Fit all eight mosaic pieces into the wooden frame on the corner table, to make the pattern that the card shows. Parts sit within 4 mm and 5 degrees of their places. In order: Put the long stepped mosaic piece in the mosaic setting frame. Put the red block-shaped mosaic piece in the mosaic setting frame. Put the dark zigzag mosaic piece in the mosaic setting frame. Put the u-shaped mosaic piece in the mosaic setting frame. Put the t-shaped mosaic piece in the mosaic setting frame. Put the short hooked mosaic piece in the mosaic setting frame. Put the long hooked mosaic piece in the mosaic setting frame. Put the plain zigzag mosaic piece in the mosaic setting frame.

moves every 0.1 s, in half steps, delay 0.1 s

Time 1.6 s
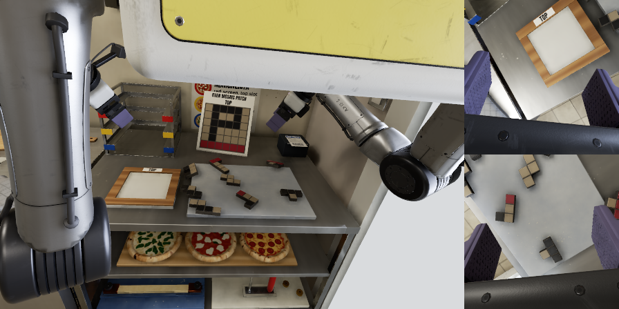C528 R540561424453585522536495593094e599553348 L431551390513574566576536445094e455560297

hold
R495494496 L508502488498506499500
R485486487501500503500 L520506471499514497500
R473476474502502507500 L534512446497528495500
R462468462503502509500 L550520424496540494500
R452458453504502512500 L561526404492550493500
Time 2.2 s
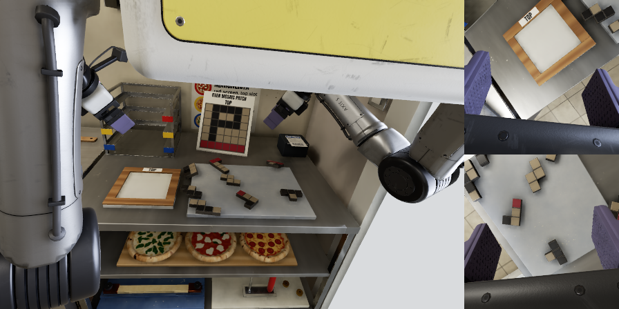C528 R536558421451584524537495593094e598554347 L436553383523574563568533435094e455559291

R444448446506502513500e463514473 L571530393490556492500
R437442442506504515500 L573534387490558492500
R432440438506504515500 L575536386490560492500
R434442438506504515500 L573538385487560494500
R435442441506502515500 L574540383487562496500
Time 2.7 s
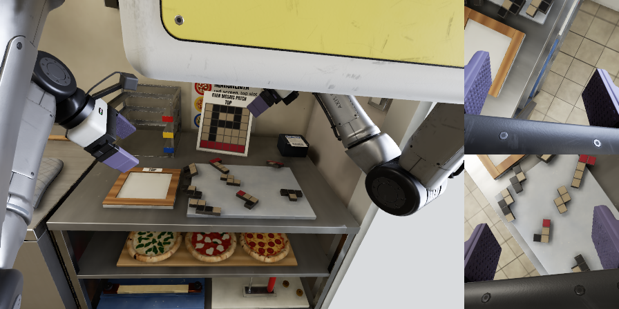C528 R521544406442576530540495591094e588557341 L454561355553577537530524408094e453550266

R440446445506502515500e462504488 L574542383487562496500
R448452452504502512500e480500502 L573542385486560498500
R460462462503502509500e484500503 L573544387487560500500
R471470474502500507500 L570546388487560502500
R481482481503500505500 L566548387487558502500
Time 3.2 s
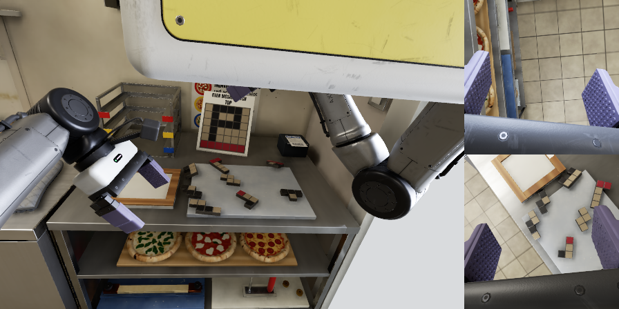C528 R507532394435568534543495590094e580558339 L472572326563578497479513403094e449538247

R492494493501500503500 L566548389489558503500
L565548393490556505500e492476479
L560548402490552505500
L548544423492542506500
L531536449494528504500
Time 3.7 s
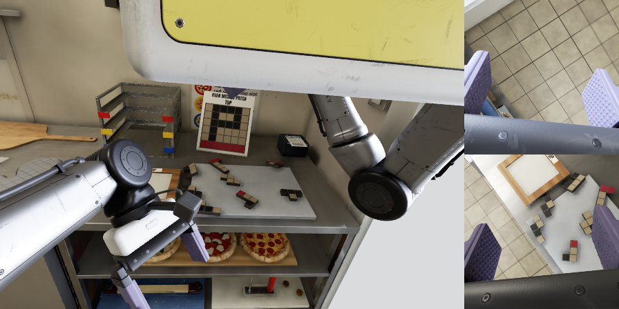C528 R506530393434567534543495590094e578558339 L488584299549578461436502423094e446530240

L515524473497514501500
hold
hold
hold
hold
L500500500 B501500497
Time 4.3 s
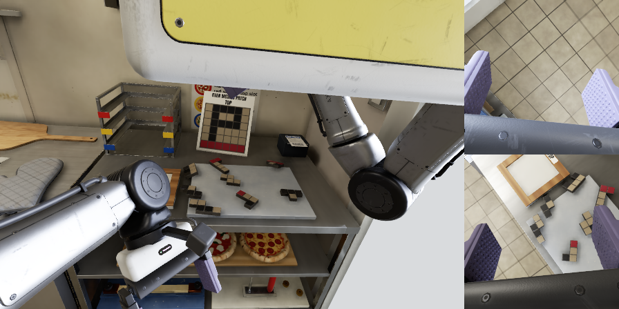C528 R506530393434567534543495590094e578558339 L491588294545578455429501430094e446530240

B505500489
B510500478
B516500467
B520501456
B525502447
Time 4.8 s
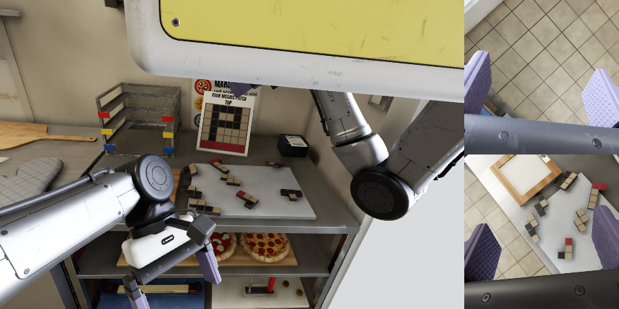C528 R511530397436567538547495588094e580558339 L491588299542578453425500434094e442530248

B529502438
B533504431
B536507424
B539509421
B540511418
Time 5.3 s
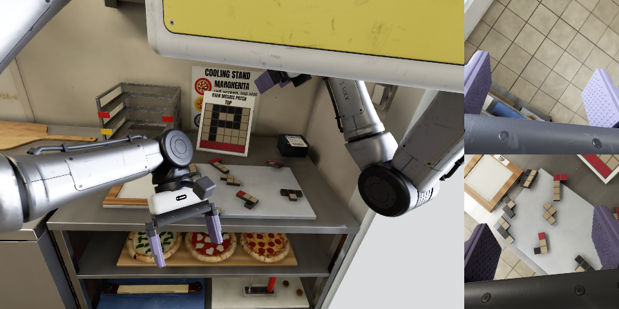C528 R530530413446567551566495575094e585558341 L489588322531578445412500452094e430530283

B539514416
B538516416
B536517418
B533519421
B529520426
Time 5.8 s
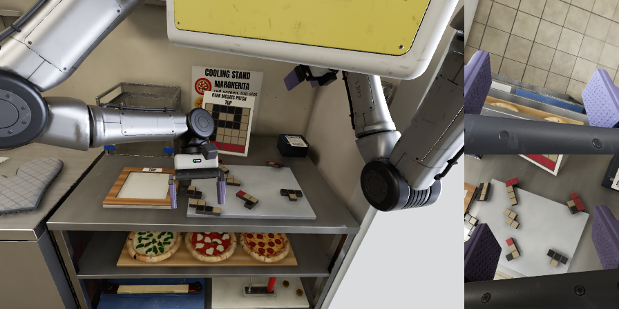C528 R556530428464567565585495552094e587558343 L490588353513578438402500480094e422530332

B526519432
B522517441
B518516450
R499500497 B513513459
B509510469
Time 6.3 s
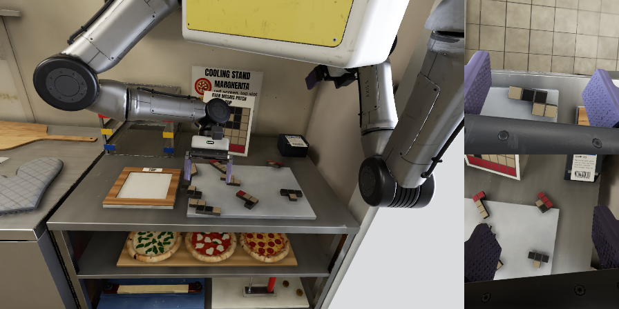C528 R574530433480567571595495531094e584558343 L492588375499578437400501503094e421530371

B506506480
hold
hold
hold
hold
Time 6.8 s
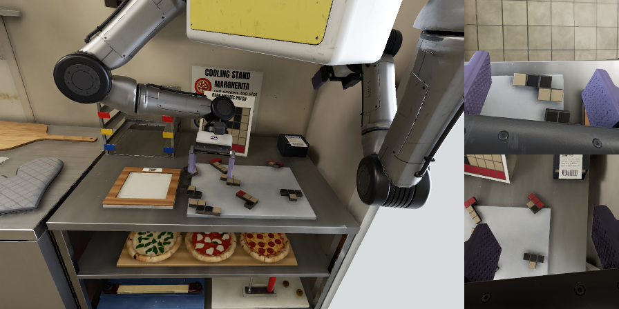C528 R578530433484567573597495525094e583558343 L493588381495578437400501509094e422530381

hold
hold
hold
R500496500 L500496500
R500482500e500482500 L500482500e500482500
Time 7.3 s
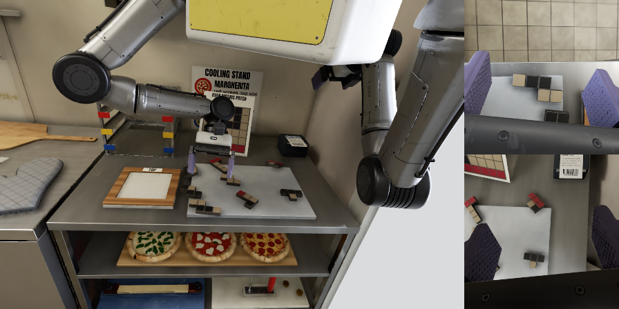C528 R578530433484567573597495525094e583558343 L493588381495578437400500509094e422530381

R500464500e500464500 L500466500e500464500
R500450500e501452503 L500452500e500452500
R500446500e502452507 L500446500e498452499
R500448500e502454507 L500448500e498454499
R500454500e501456503 L500454500e500456500
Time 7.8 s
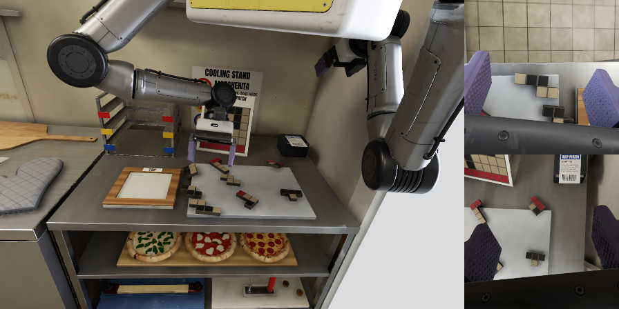C528 R578519433484567573597495525094e584550344 L493577381495578437400500509094e422522381

R500462500e499458496 L500462500e502458501
R500474500e496464488 L500474500e502464501
hold
hold
R500502500
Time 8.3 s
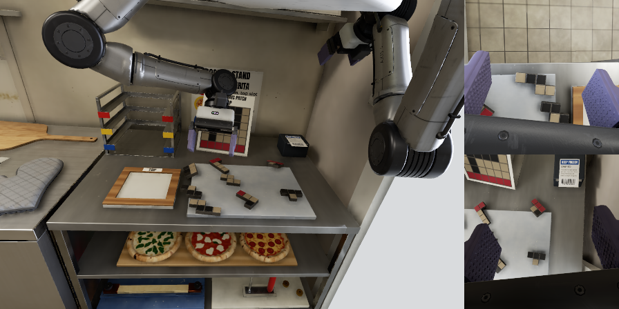C528 R578513433484567572597495525094e583540343 L493571381494578437400500509094e422512381

hold
hold
L500516500
L500538500500498500500
L501562503
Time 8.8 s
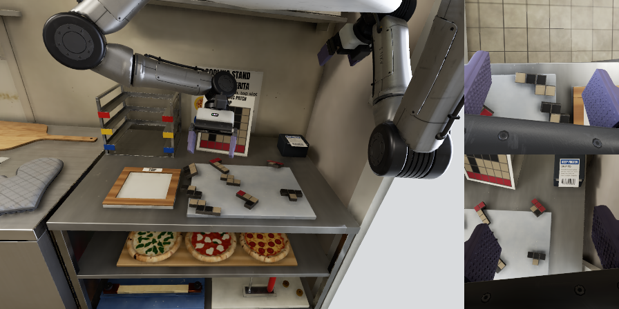C528 R578513433484567573597495525094e583541343 L493573381494578437400500509094e422513381

L501580503500496500500
L503598503
L501606503502496501500
L501596503
L499576502
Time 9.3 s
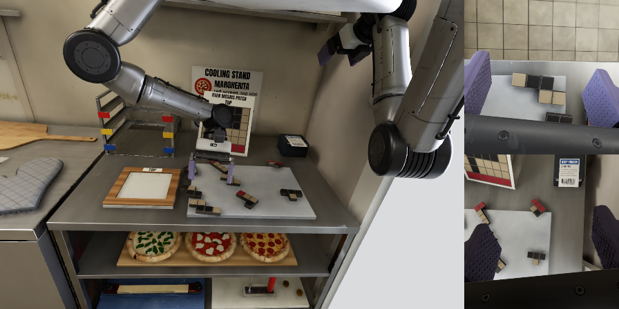C528 R578513433484567573597495525094e583541343 L493596381496578437400500506094e428519383

L500550500500498500500
L502532501
L500518500
L499512502
hold
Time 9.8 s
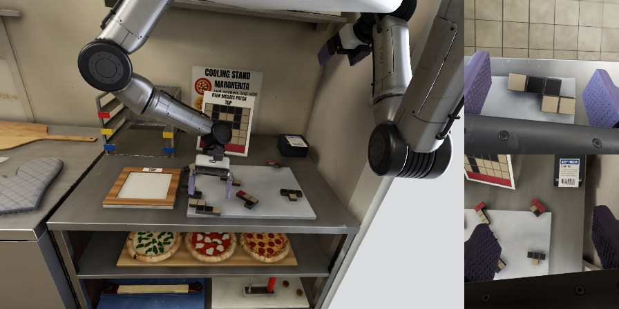C528 R578513433484567573597495525094e583541343 L493607381497577437400500505094e433523385

hold
hold
L502520501500500500495
L502542501
L503554499502500501500
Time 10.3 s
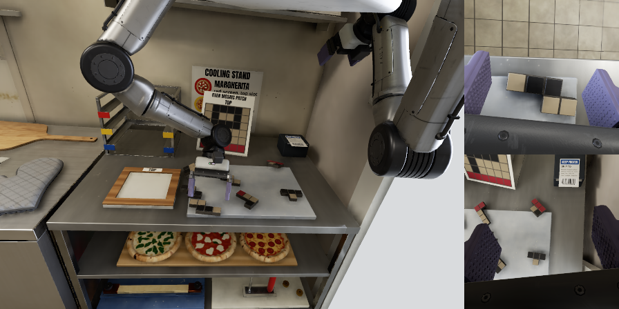C528 R578513433484567573597495525094e583541343 L493610382497578437400500505094e434524385

L500550500
L500538500
L501524503
L500510500
hold
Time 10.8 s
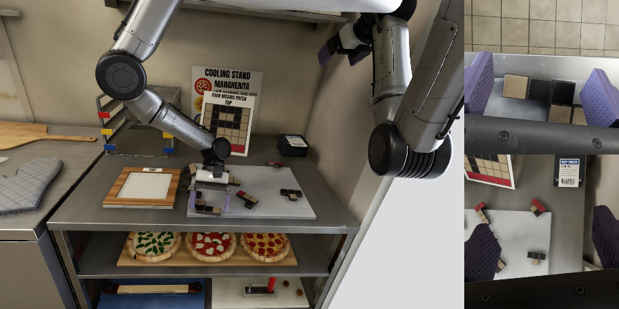C528 R578513433484567573597495525094e583541343 L494620382497578438400500505089e440528387

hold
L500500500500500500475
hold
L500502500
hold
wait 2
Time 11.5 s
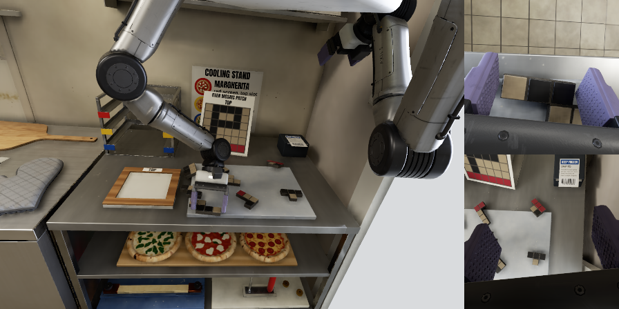C528 R578513433484567573597495525094e583541343 L493620382496578438400500505075e440528387

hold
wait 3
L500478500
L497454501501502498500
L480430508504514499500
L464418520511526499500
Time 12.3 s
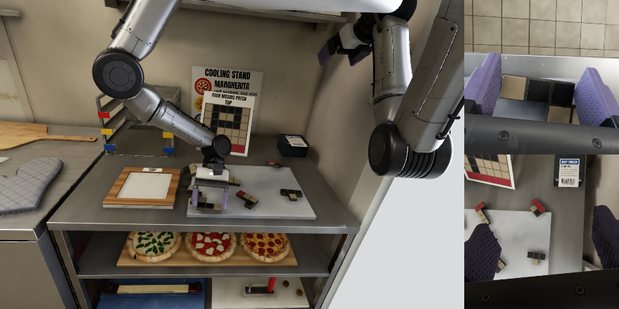C528 R578513433484567573597495525094e583541343 L493616382497578438400500506075e437527386

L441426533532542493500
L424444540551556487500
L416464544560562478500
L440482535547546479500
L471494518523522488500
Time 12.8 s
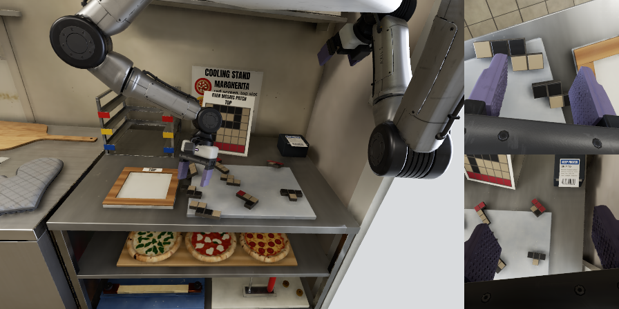C528 R578513433484567573597495525094e583541343 L479600390486594470410500543064e418512392

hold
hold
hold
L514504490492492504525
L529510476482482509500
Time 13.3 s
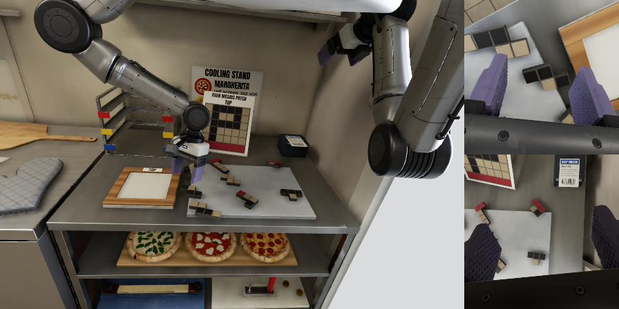C528 R578513433484567573597495525094e583541343 L475599392488597480414500552064e414507393

L548522461470470513500
L560532452461464517500
L564536453459464516500
R502500501 L555532459463468511500
L537524470473476506500
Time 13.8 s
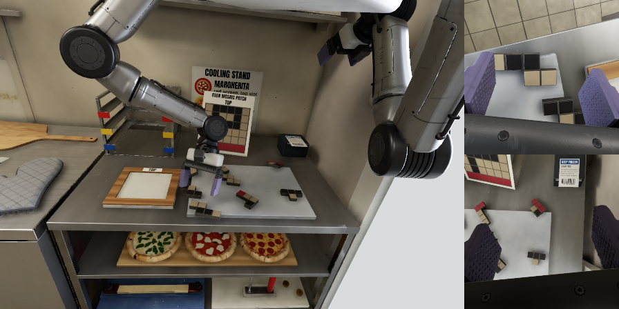C528 R578513433484567573597495525094e583541343 L487605383486587453404500529089e427519387

L523518482482484505500
L513512492491490503500
L508508496496494501500
L501504496498498499500
hold
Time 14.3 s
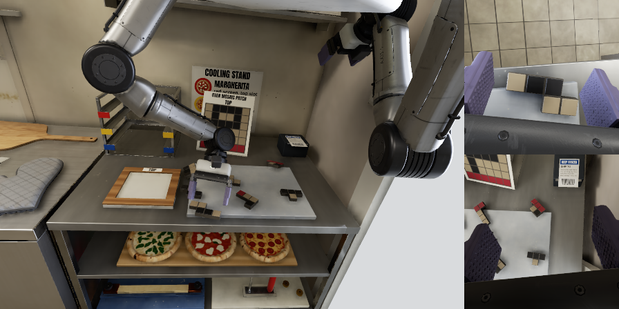C528 R578513433484567573597495525094e583541343 L493609378490578439401500515089e435525385

hold
hold
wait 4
L499514502
L499530502
L501542503
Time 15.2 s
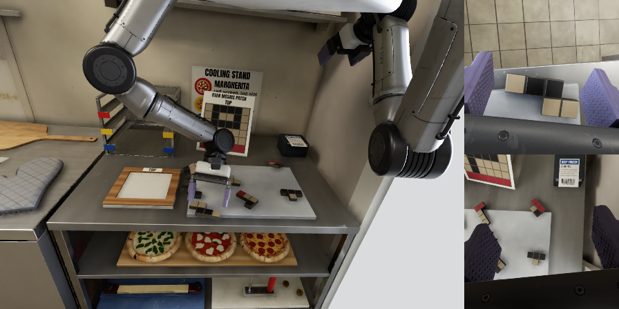C528 R578513433484567573597495525094e583541343 L493611378491578438401500515089e435525386

L502542501
L500534500
L500522500
hold
hold
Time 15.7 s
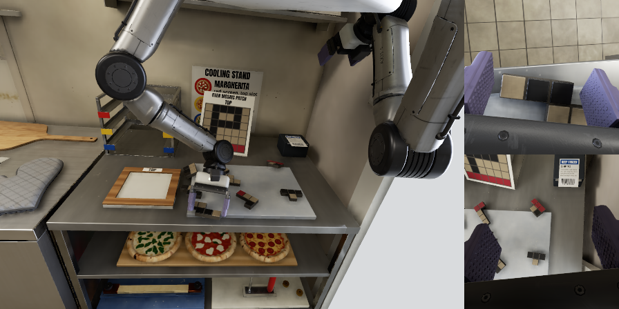C528 R578513433484567573597495525094e583541343 L493620378491578438401500515089e440528387

hold
L500500500500500500475
L500502500
hold
hold
hold
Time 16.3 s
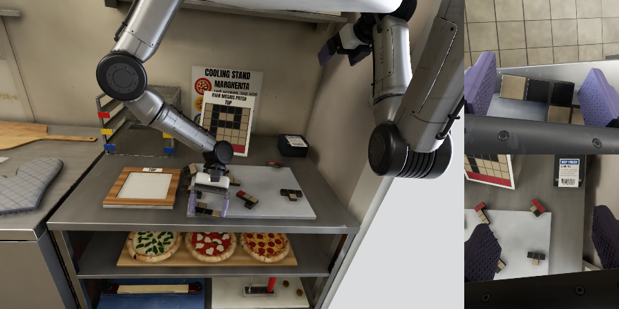C528 R578513433484567573597495525094e583541343 L493620378491578438401500515079e440529387

hold
hold
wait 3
L500482500
L494462504
L473450518500506500500
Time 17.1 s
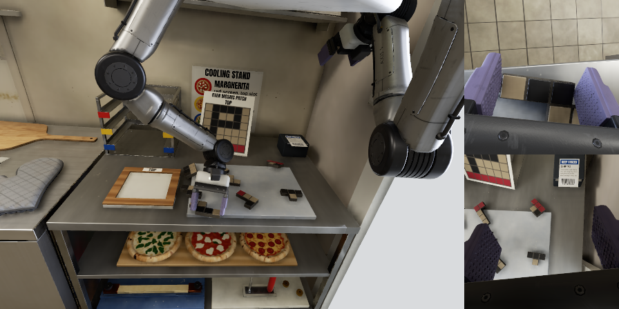C528 R578513433484567573597495525094e583541343 L493618378491578438401500515074e440528387

L448450538500516500500
L423458557500530500500
L406470568500542500500
L396484573499556502500
L393492577499568502500
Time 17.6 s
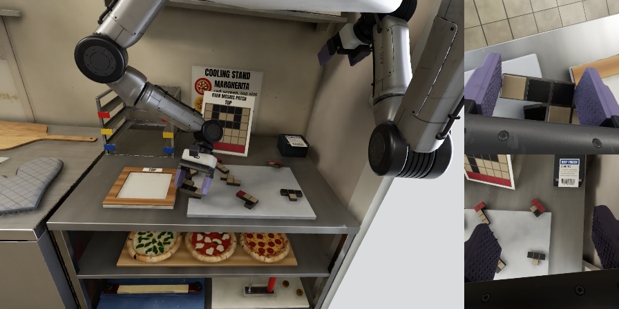C528 R578513433484567573597495525094e583541343 L476607391477578443408500538074e427521396

L397500576500580500500
L404506576500584500500
L414514569500586500500
L422518565500584500500
L436522553500574500500
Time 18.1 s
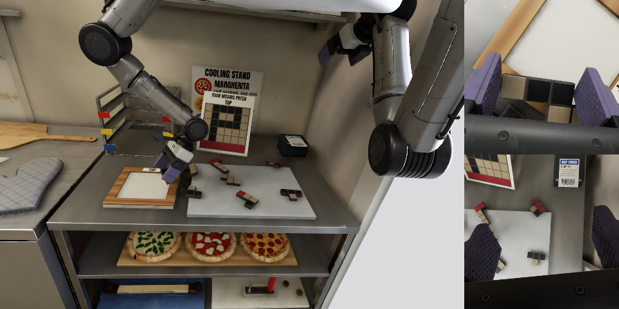C528 R578513433484567573597495525094e583541343 L451609410444578472456501590074e419515419

L453526541502558501500
L473526525502538501500
L487524513500520500500
L496518505500508500500
L499512502
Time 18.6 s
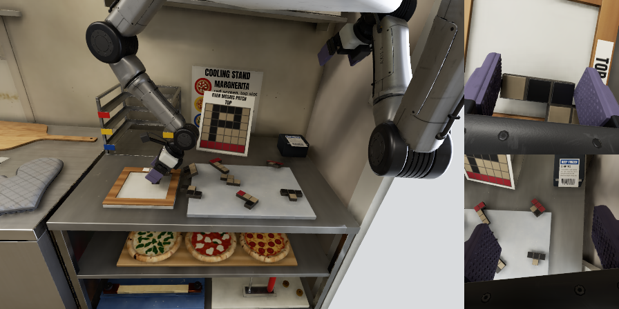C528 R578513433484567573597495525094e583541343 L442614417438578495492500600074e420515426

L500506500
hold
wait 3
L501502498
L503506499
L502508501
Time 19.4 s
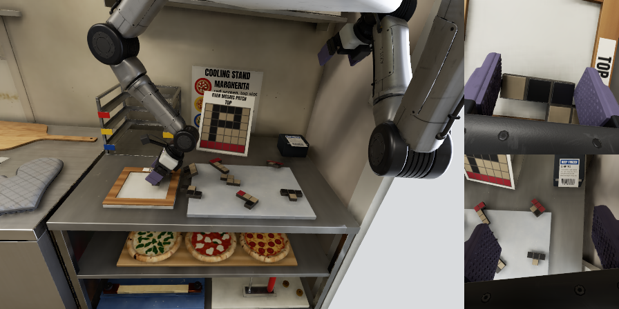C528 R578513433484567573597495525094e583541343 L442616418438578495493500600074e421516426

L502508501
L500508500
L500510500
L500510500
L500508500
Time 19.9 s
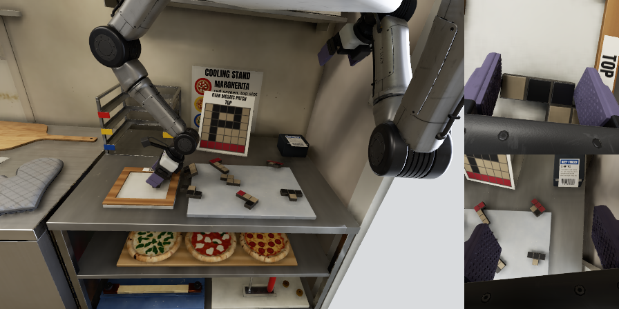C528 R578513433484567573597495525094e583541343 L443619418438578495493500600074e422517425

L500508500
L501508503
L502506501
hold
hold
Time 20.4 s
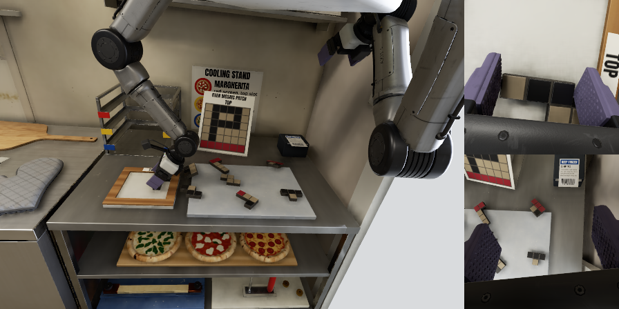C528 R578513433484567573597495525094e583541343 L443621418438578495493500600074e424519425

L500502500500500500510
L500502500500500500509
hold
hold
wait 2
L504490501500502500500
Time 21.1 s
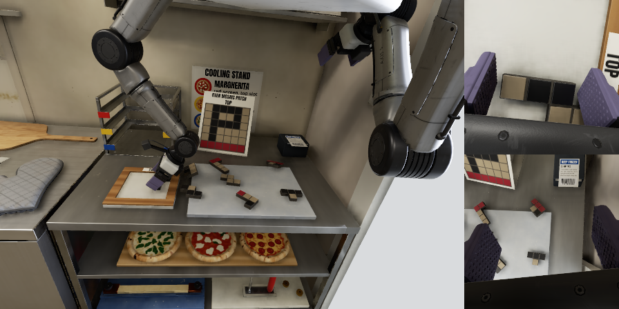C528 R578513433484567573597495525094e583541343 L443621418438578495493500600083e424519425

L508474502500504500500
L523460514503514499500
L549458529503530499500
L579462543503548499506
L603470553504560499500
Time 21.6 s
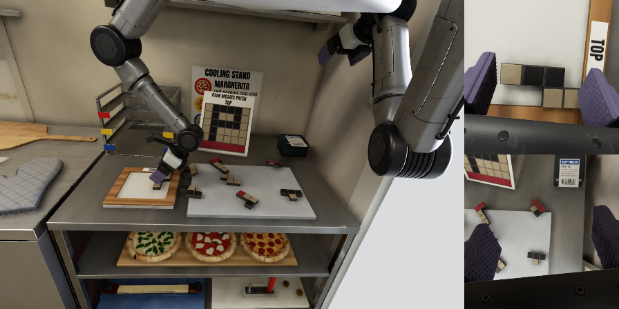C528 R578513433484567573597495525094e583541343 L448614421438578503504499600083e423517428

L611476559505564497500
L617480561505566497500
L617484561505568497500
L619488560504568495500
L617490559504568495500
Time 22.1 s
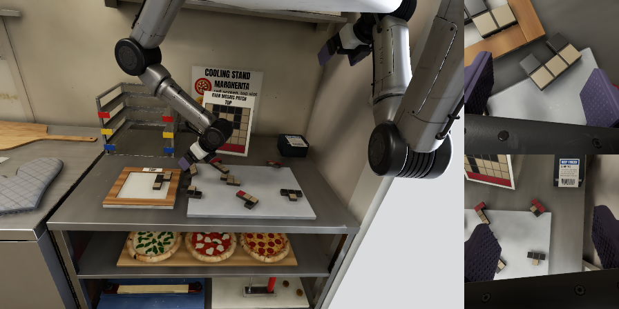C528 R578513433484567573597495525094e583541343 L476608435451579538557495582089e435524437

L617492559502568494500
L620494556502568494500
L620496556502568494500
L620496556502568494500
L620498556500568494500
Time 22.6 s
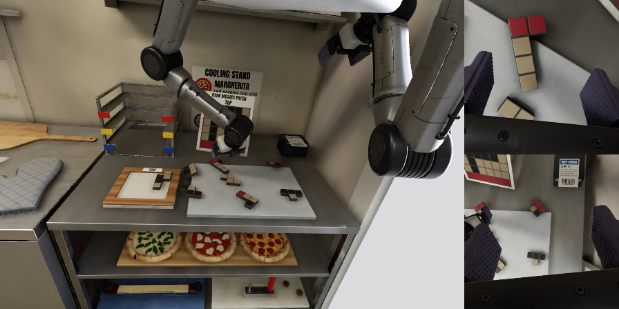C528 R578513433484567573597495525094e583541343 L507606450486579559593491535089e449527448

L621500554497568495500
L619502554497568495500
L620504552497568495500
L618506551497566495500
L612508545496562494500
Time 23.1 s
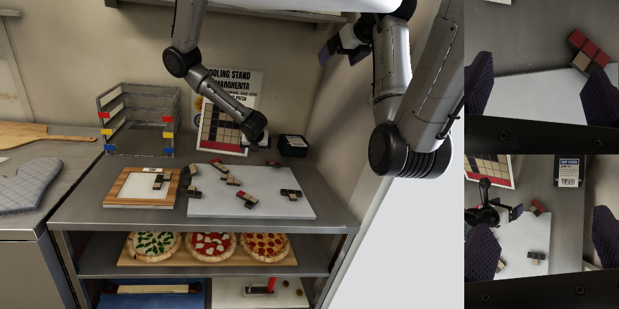C528 R578513433484567573597495525094e583541343 L538606463525579556596487476089e462525461

L594510539495552496500
L567512526497538497500
L543512516497524497500
L523510507498514499500
L511508506498508499500
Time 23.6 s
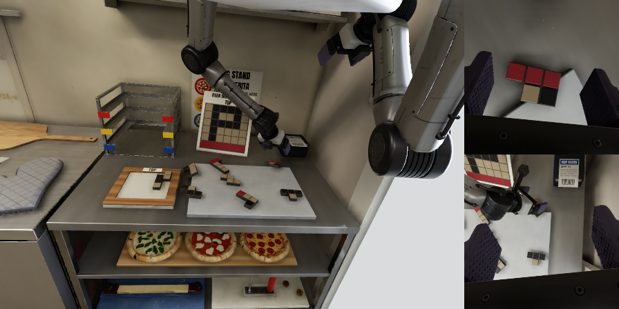C528 R578513433484567573597495525094e583541343 L560609472547579539578484440089e475522469

L506508502
hold
hold
hold
hold
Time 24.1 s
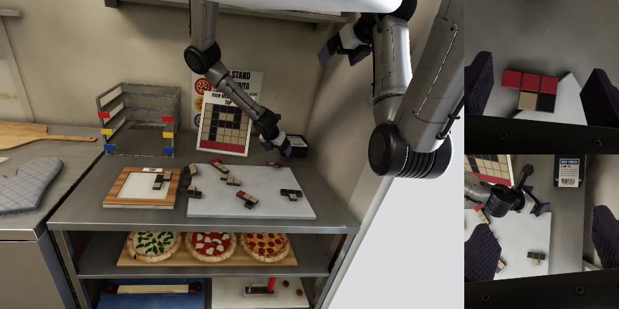C528 R578513433484567573597495525094e583541343 L561610473548579537576483437089e477522470

L499516502
L499532502500502500500
L500544500
L501546498500502500500
L501538496
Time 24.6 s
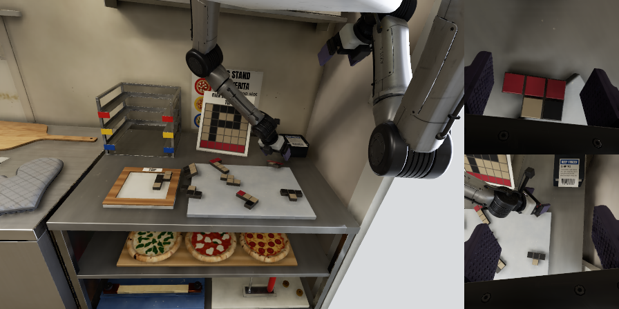C528 R578513433484567573597495525094e583541343 L561617473549579536575483436089e479524467

L499526496
L499512497
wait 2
L500500500500500500474
L500500500
hold
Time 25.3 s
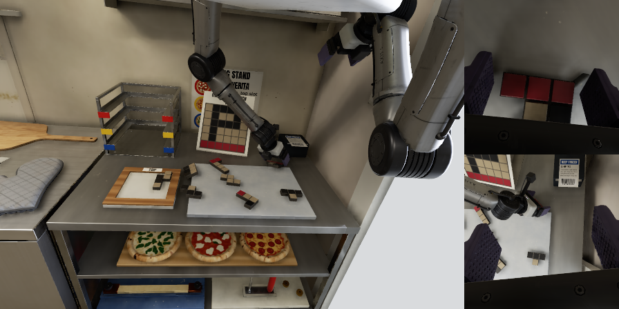C528 R578513433484567573597495525094e583541343 L561622472549579536575483436089e481527463

hold
hold
hold
hold
hold
L500480500
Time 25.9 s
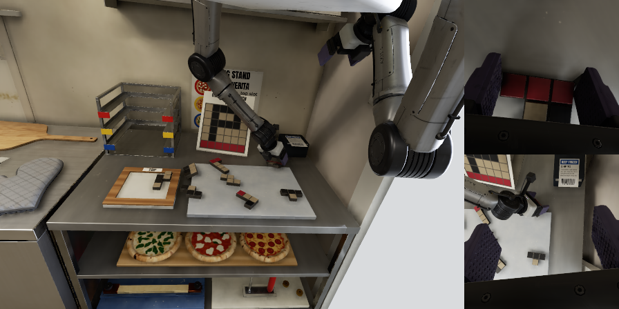C528 R578513433484567573597495525094e583541343 L561622472549579536575483436074e481527463

L496460499500498500500e483480526
L479442493500482500500e465480524
L456436481502464501500
L425446461501440503500
L402462451501422503500
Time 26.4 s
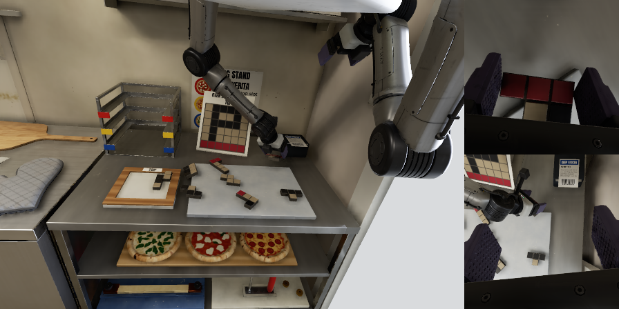C528 R578513433484567573597495525094e583541343 L559613471546579540580483442074e474524467

L392476446499410504500
L388482444496408505500
L386488442494408504500
L388492438492408504500
L388494436492408504500
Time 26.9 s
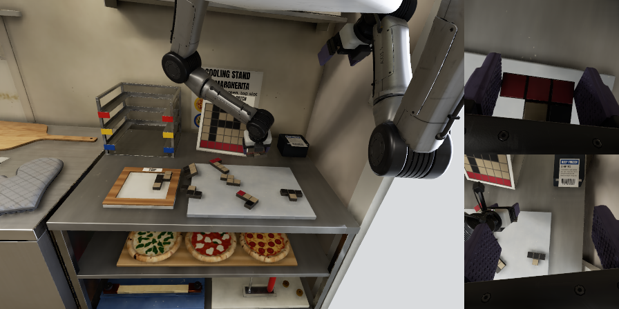C528 R578513433484567573597495525094e583541343 L531604457503582558598486516074e460529453

L391496435493410502500
L389498434495410503500e448502439
L390500430495408503500
L394500432497408503500
L397500430496410505500
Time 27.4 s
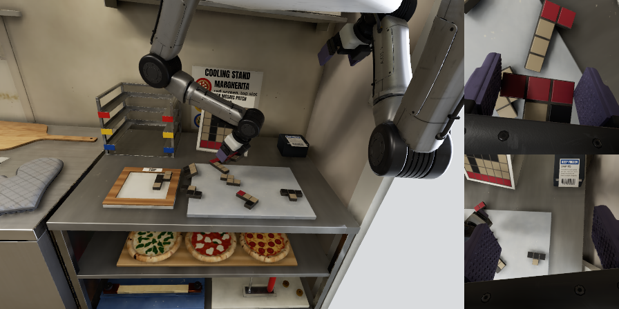C528 R578513433484567573597495525094e583541343 L502603441461584537556490582074e447531437

L400500432496410507500
L402502432497410510500
L404504433496410511500
L409506432494412513500
L410506435490412511500
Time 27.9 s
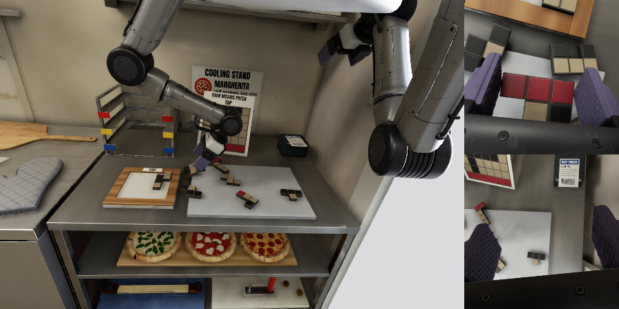C528 R578513433484567573597495525094e583541343 L477603423443582493479494598074e432526419

L412508435489412509500
L411510437487414508500
L412512440487414506500
L414516442488412504500
L414520442489414501500
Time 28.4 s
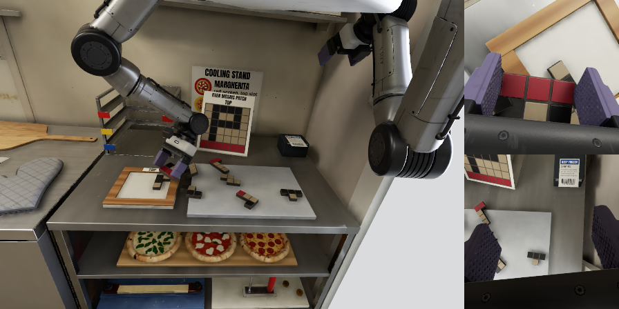C528 R578513433484567573597495525094e583541343 L454606407461574444416497555074e421517400

L424528450492424499500
L437530461494438498500
L461530477498460499500
L481524487500478500500
L495520496
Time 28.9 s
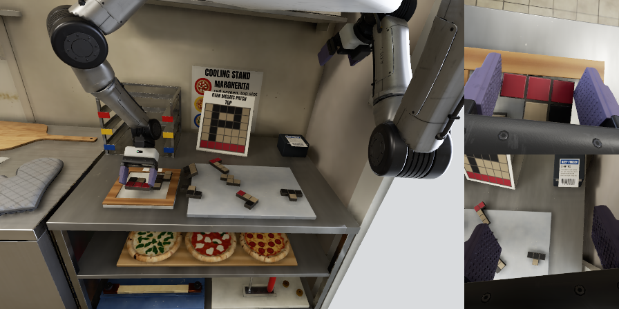C528 R578513433484567573597495525094e583541343 L436612396502569428400499496074e419512388

L500512500
L500506500
hold
hold
hold
